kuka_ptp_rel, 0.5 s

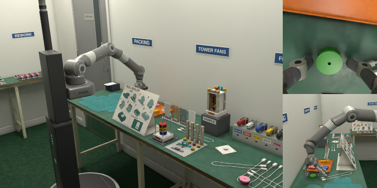R joints -30 75 -20 61 11 57 164, 713 231 30, 0 0 -100, -99 -13 1, 62, tips 0 -44 176, 30 122 159, 0 42 178, -30 122 159. Torso joints 866. Base. Camera -557 -1863 881, 50 81 -31, 84 -53 -4

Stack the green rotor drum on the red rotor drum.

GRIP(44.3)
SET_thumb({thumb_x 0.0, thumb_y 7.2, thumb_z 0.1})
SET_index({index_x 0.0, index_y -1.1, index_z 0.9})
SET_middle({middle_x 0.0, middle_y -7.7, middle_z 0.1})
SET_ring({ring_x 0.0, ring_y -1.0, ring_z 0.9})
